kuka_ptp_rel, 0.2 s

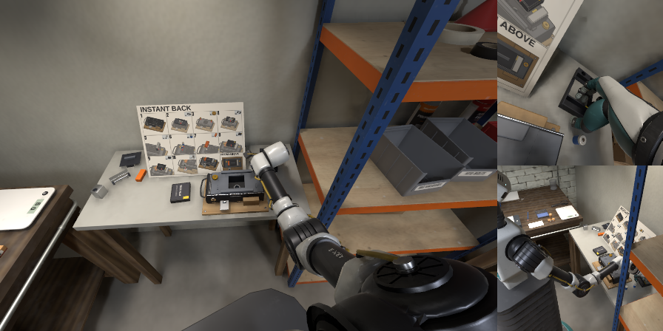R joints 29 13 63 -7 -54 28, 601 -394 872, 7 -4 -100, 88 -48 8, 40, tips 15 20 124, 24 74 126, 6 75 126, -10 41 66, -22 39 60. Torso joints 433. Base. Head -26 46. Camera 66 -39 1537, 63 -30 -72, -44 -90 0

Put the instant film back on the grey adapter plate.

GRIP(29.9)
SET_thumb({thumb_x -0.2, thumb_y 5.6, thumb_z -0.8})
SET_index({index_x 0.8, index_y -5.8, index_z 0.0})
SET_middle({middle_x 0.0, middle_y -6.0, middle_z 0.0})
